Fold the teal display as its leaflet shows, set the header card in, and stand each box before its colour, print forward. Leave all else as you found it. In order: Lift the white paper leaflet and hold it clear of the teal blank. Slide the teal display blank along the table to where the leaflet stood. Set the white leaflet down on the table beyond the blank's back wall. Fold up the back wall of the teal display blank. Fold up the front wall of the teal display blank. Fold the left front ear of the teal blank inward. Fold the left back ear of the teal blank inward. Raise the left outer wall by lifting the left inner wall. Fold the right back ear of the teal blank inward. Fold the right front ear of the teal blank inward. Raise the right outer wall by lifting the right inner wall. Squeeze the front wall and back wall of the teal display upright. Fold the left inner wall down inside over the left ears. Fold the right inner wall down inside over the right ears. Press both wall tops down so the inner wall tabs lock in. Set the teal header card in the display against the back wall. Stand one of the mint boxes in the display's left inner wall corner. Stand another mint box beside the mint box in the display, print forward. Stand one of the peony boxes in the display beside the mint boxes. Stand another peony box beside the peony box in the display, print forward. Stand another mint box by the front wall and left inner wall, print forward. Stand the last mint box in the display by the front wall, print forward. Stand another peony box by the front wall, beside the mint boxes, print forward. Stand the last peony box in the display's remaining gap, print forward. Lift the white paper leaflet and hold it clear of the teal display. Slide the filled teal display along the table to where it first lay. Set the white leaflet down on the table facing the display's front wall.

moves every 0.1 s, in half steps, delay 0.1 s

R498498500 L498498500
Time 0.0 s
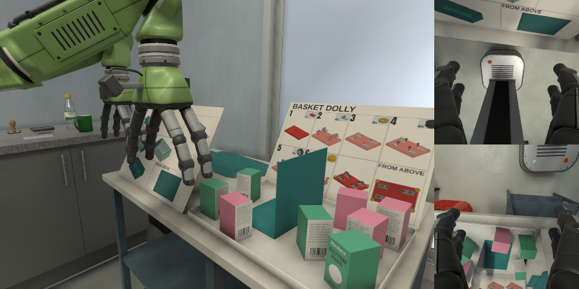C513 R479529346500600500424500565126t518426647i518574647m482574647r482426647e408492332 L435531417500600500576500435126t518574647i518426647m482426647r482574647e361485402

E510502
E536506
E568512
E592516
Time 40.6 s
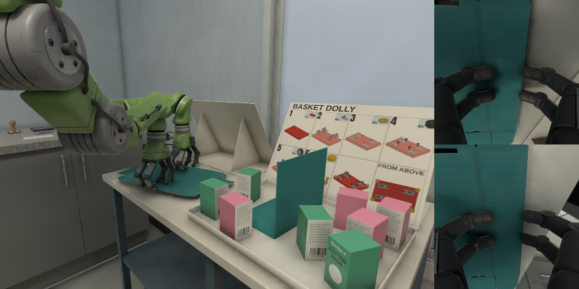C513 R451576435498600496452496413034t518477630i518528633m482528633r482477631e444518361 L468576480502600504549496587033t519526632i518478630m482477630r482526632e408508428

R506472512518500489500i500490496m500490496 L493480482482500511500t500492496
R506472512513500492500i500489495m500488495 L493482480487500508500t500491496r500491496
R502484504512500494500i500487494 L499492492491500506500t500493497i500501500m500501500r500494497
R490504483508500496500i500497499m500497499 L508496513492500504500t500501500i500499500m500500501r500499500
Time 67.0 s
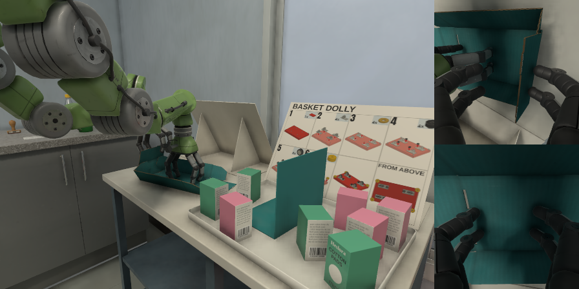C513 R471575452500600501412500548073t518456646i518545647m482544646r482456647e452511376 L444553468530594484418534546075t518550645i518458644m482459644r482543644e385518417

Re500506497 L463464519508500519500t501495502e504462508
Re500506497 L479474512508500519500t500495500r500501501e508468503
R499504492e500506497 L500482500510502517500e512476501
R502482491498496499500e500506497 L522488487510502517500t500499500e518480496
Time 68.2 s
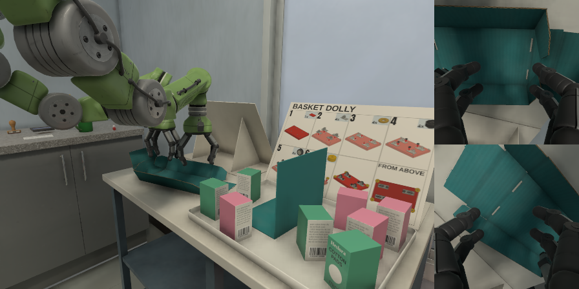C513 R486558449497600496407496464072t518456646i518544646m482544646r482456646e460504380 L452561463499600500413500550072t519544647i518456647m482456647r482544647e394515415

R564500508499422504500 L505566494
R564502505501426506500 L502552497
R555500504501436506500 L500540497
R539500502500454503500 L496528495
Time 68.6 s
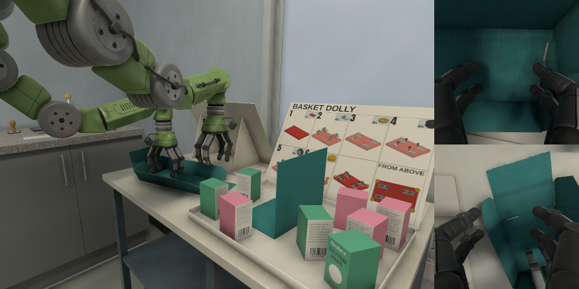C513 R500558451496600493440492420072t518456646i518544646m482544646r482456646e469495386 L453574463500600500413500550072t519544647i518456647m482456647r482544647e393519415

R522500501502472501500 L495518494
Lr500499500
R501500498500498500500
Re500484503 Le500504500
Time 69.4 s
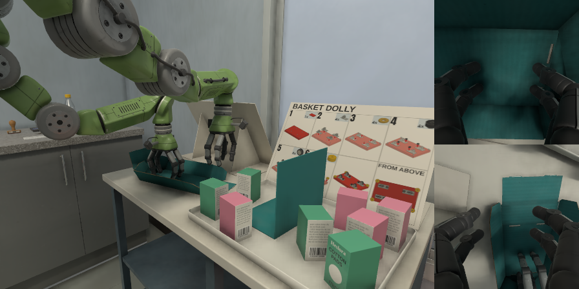C513 R503558452496600492451491413072t518456646i518544646m482544646r482456646e471491388 L453575463501600500413501550072t519544647i518456646m482456647r482545646e392520414

R500502497
R504520495
R506542492
R506548489
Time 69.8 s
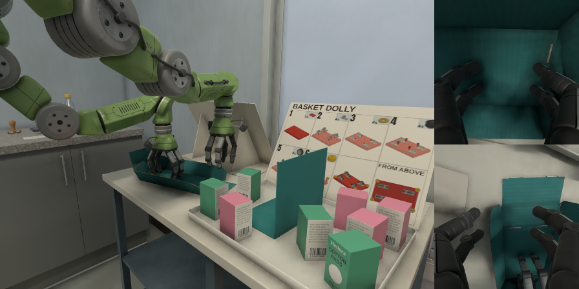C513 R503563451496600492451491413072t518456646i518544646m482544646r482456646e471492387 L453575463501600500413501550073t519544647i518456646m482456647r482545646e392520414

R500544487500500500500
R490520480496500502500
R483490470491500506500 L494514495r500497501
R466472472487500508500
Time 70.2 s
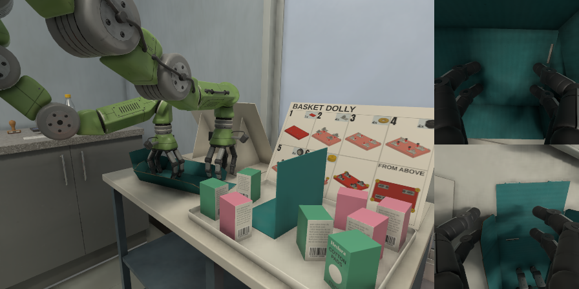C513 R502568446494599489451487414072t518456646i518544646m482544646r482456646e471494386 L453575463501600500413501550073t519544647i518456646m482456647r482545646e392520414

R449470481484500508500
R437476500488500506500
R434488518
R446498529r500501500
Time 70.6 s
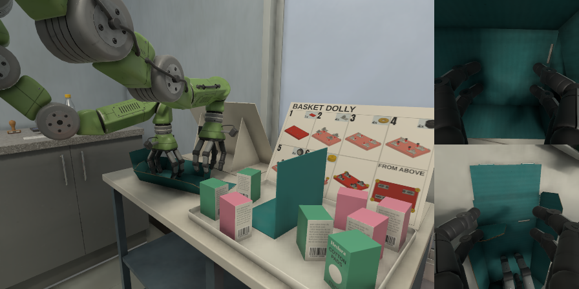C513 R489563446490598481451479415072t518456646i518544646m482544646r482455646e466494387 L453575463501600501413500550073t519544647i518456647m482456647r482545646e392520414

R461506535499500502500 Lr500496501
R481506526
R496502509
hold
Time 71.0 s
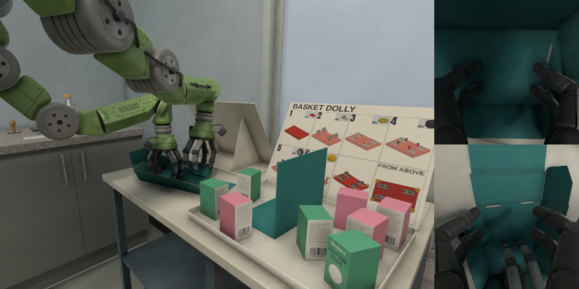C513 R484564451489597480451478416072t518456646i518544646m482544646r482456646e464489392 L453575463501600501413500550073t519544647i518455647m482456647r482544647e393520414

hold
R502498494r500500501
R514494478
R528488463503500500500 Li500502501
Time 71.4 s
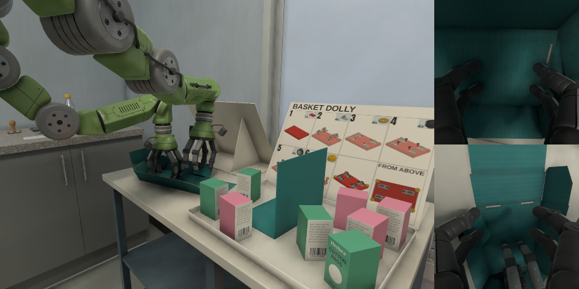C513 R485564449489598481451478415072t518456646i518544646m482544646r482456647e464492390 L453575463501600501413500550073t519544647i518455647m482456647r482544647e393520414

R537484461504500498500
R540480467505500496500r500500499
R530468480505500496500 Li500502500
R515460486506500495500 Li500502500
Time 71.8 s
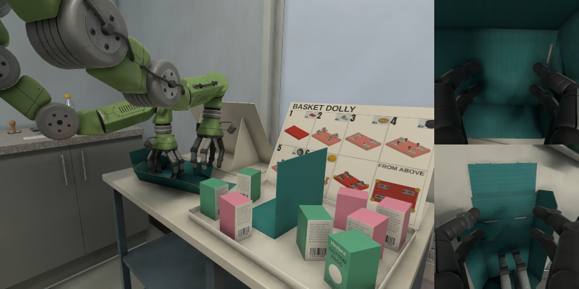C513 R493559443491599485451483415072t518456646i518544646m482544646r482457647e466497382 L453575463501600501413500550073t519544647i518456647m482456647r482545647e393520414

R502476477510500493500
R491502463514498491500
R482522441521500488500
R475532424528500483500
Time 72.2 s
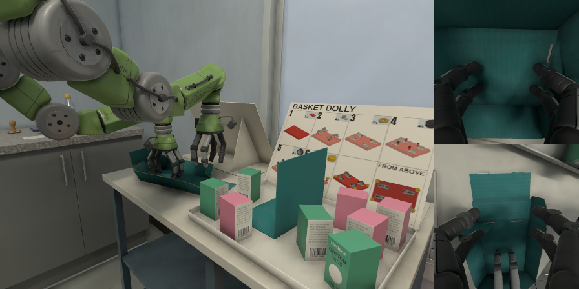C513 R492558435499600498450497413072t518456646i518544646m482544646r482456646e460508368 L453575463501600501413500550073t519544647i518456646m482456647r482544647e393520414

R477542430526500485500 Li500503501m500501500
R486548452517500490500
R497546478509500494500
R503538500505500496500
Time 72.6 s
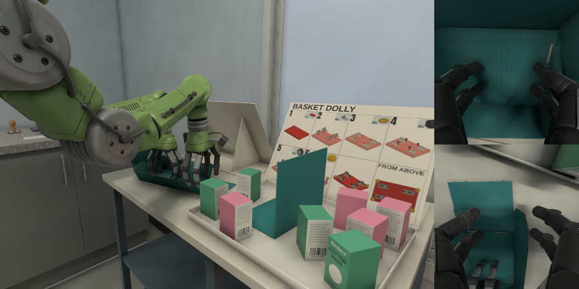C513 R489567425507599512451514414072t518456646i518544646m482544646r482456646e451520349 L453575463501600501413500550073t519544647i518456647m482456647r482545647e393520414

R511510516509500494500 Lr500495500
R514482528516500492500
R501466541521500488500
R482466547522500487500
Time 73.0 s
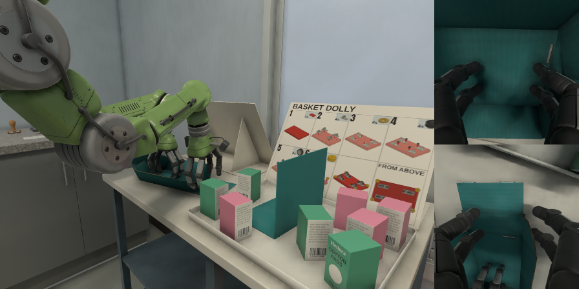C513 R491565431513596523452526416072t518456646i518544646m482544646r482456646e451520349 L453575463501600501413500550073t519544647i518456647m482456647r482545646e393520414

R462476547514500491500
R449488541508500496500
R446500529
R450508513
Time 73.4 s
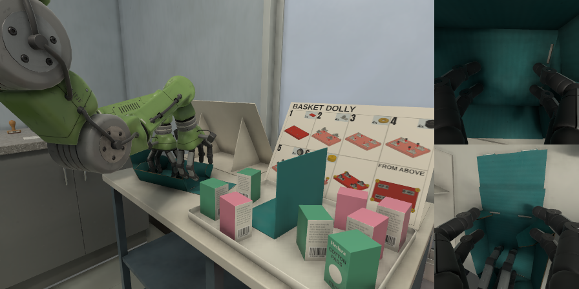C513 R482562440517594530454535418072t518456646i518544646m482543646r482456646e447521350 L453575463501600500413501550073t519544647i518456647m482456647r482544646e393520414

R470508503m500501500
Lr500495501
R498500499
Lr500494501
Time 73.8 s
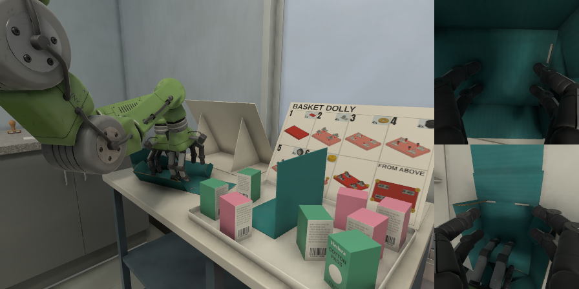C513 R478563440517594530454535419072t518456646i518544646m482544646r482456646e446521349 L453575463501600501413501550073t519544647i518456647m482456647r482544646e393520414

hold
hold
Li500504500
R500500500
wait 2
R524494498497500500500t500505494i500495493m500495493r500505493
R549488495496500502500t500509489i500489486m500489486r500511486
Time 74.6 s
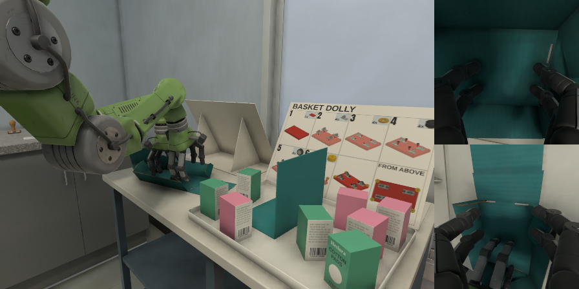C513 R478563440517594530454534418072t518456646i518544646m482543646r482457646e447521350 L453575463501600501413500550073t519544647i518456646m482456647r482544647e393520414

R554482488494500505500t500512486i500488486m500489486r500511486
R544480481491500506500t500510490i500489491m500490491r500510491
R532466484491504506500i500490496m500490496r500510496 Li500504501m500499500r500494500
R519460492491512508500t500503499i500497499m500497499r500503499
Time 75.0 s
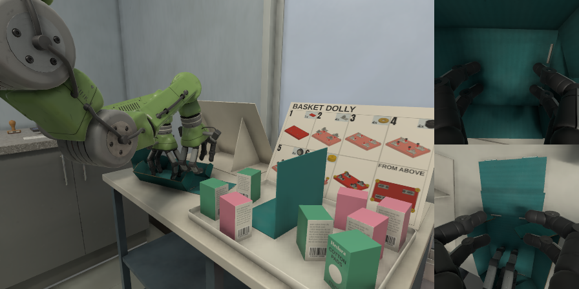C513 R489559437514596525452528417042t518470631i518529631m482529631r482471631e452518354 L453575463501600501413500550073t519544647i518456646m482456647r482544647e393520414

R513482502494532515500t500503500i500496500m500496500r500504500 L491514498
R514510511497552520500t500502501i500499500m500499500r500501500 L488514499
R518526509497564520500t500503498i500491497m500491497r500509497 L484514501i500505501
R521530506496572522500t500502499i500498500m500498500r500502500 L483514502i500507501
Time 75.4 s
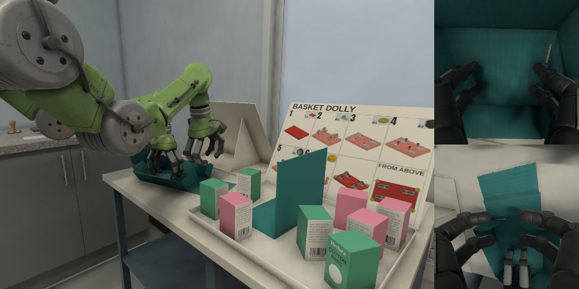C513 R493557438508598518427518434035t518474631i518524631m482524631r482476630e456515360 L452575463501600500413501550075t519544647i518453647m482456647r482542646e392520414

R520530500496574522500t500503499i500496499m500496499r500504499 L483514502i500509500
R522530494496574522500t500508498i500491497m500491497r500509497 L484514501t500499500i500505500m500502500r500500501
R522530491494576521500t500501501i500502501m500502501r500498501 Lt500495500i500508500m500508500r500498501
R524528488491576518500t500499501 L488512499t500492499i500512500m500513499r500494500
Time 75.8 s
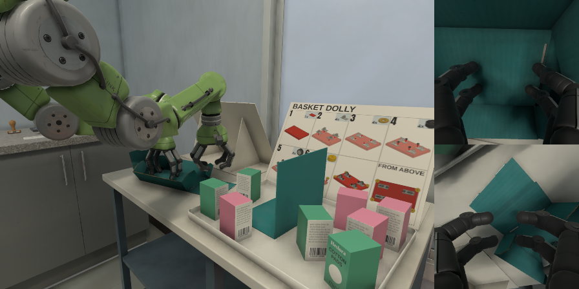C513 R497564437499599512401501484020t518480629i518516628m482516628r482484628e461514363 L451575464501600500413501550074t519543647i518452647m482456647r482536646e391520414

R524528488490574517500 Lt500494499i500511500m500510499r500497500
R521528488490572517500 Lt500497500i500508500m500505500r500499500
R516520489490556513500 Lt500507501i500502500m500490501r500511501
R512512491492538507500 Lt500508501i500503500r500513501
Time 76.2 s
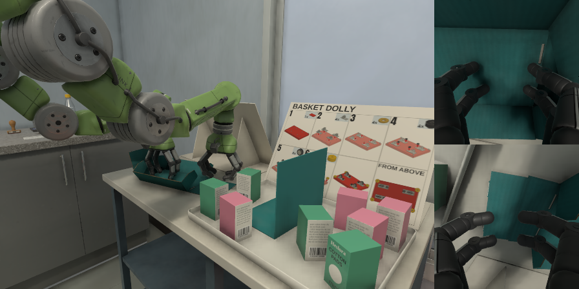C513 R502570435491599507408489538029t518477630i518522631m482522631r482478630e466512366 L450575464501600500413501550066t519537646i518454646m482466646r482534646e391520414

R505506496498520503500 Lt500509500m500490500r500515501
Lt500507500m500491500r500513500
Lt500505500i500503501m500492500r500512501
Lt500500501m500494500r500511501
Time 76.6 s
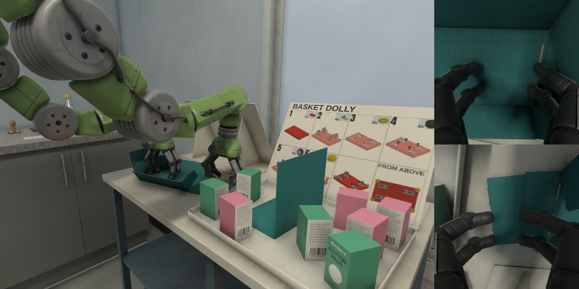C513 R503571434489599506414488550029t518477630i518522631m482522631r482478630e467512366 L450575464501600500413501550075t519546646i518455646m482457646r482542646e391520414

Lt500498500i500504501r500510501
R501506498498502496500 L494510498m500501500
R508518496493506490500 L495506496t500498500m500503501
R509526494491508488500 L497502498m500503500
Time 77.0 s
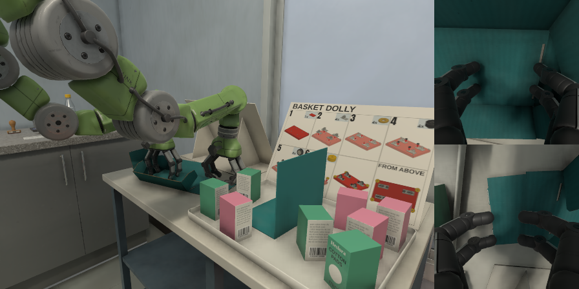C513 R504573433492600505414490551029t518477630i518522631m482523631r482478630e466512366 L450575464501600500413500550073t519544646i518456646m482453646r482546646e391520414

R506528495 L498498499m500502500
R502524497 L500496500r500505501
R501516498502500501500 Lr500501500
R496508499503498502500 Li500499500r500494500
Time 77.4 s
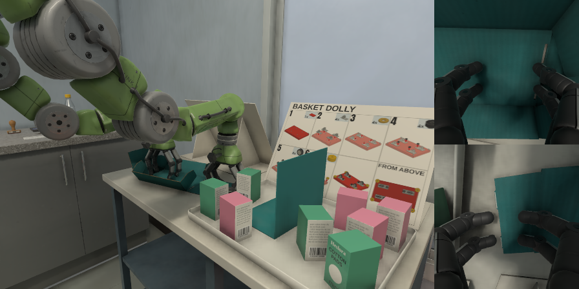C513 R506578433496600502416495553029t518477630i518522631m482523631r482478630e466512367 L451574464500600500413500550069t519544647i518458647m482456646r482552647e392520414

R489502502505494504500 Li500498500r500493499
R482500504504494505500 Lr500494500
R481500506502494504500 Lr500497500
R486500505502496504500 L498500499
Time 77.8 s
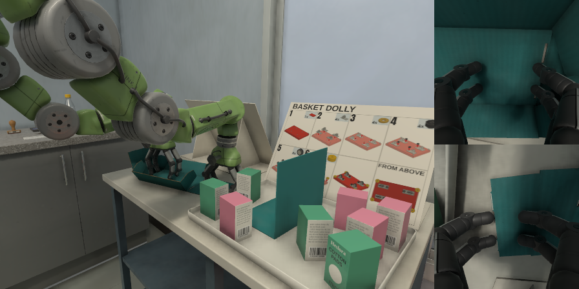C513 R503579434492600504414491550029t518477630i518522631m482523631r482477630e466512366 L451574464500600500413500550071t519544647i518457647m482456646r482545647e392520414

R493500502502498504500 L498504499
R501498498502500504500 L498508499
R505498494504500505500r500499501 L494510498i500499500
R506498495 L491514498r500499500
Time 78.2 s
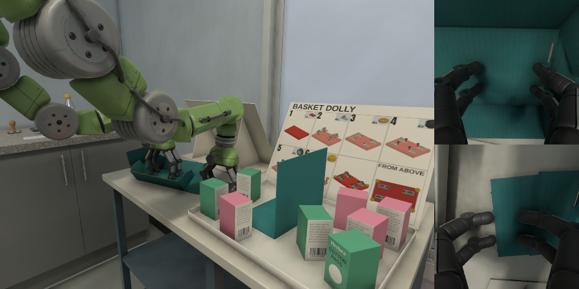C513 R502579434490599506414488549029t518477630i518522631m482523631r482477630e466512366 L451575464500600500413500550071t519544647i518457647m482456646r482545646e391520414

hold
hold
hold
R497500500
R494502501500498500500
